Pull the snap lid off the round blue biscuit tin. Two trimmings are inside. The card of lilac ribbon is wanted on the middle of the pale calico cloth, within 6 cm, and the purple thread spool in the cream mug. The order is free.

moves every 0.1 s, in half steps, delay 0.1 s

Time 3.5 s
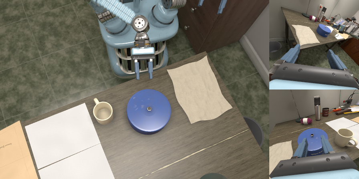C570 R516775358507537407401493489046e449761465 L594776451470537412406476523094e567772567

R519496440538488506500
R514498442537486503500
R507500443533482501500
R504508444530480498500
R502528443525480495500
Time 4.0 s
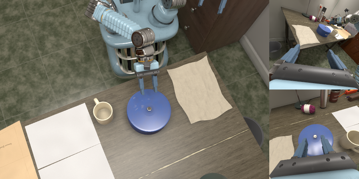C570 R520776343515565425403494475046e461770443 L594776451470537412406476523094e567772567

R504548448518486496500
R503550459508492497500
R503538477
R500518491
hold
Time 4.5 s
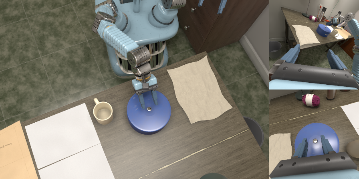C570 R522787333523572435406500466046e468780431 L594776451470537412406476523094e567772567

hold
hold
hold
hold
hold
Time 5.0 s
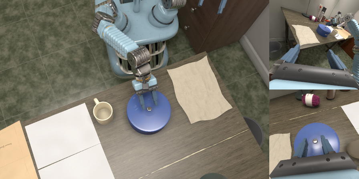C570 R522787333523572435406500467046e467780431 L594776451470537412406476523094e567772567

R499494502
R498492504
hold
hold
hold
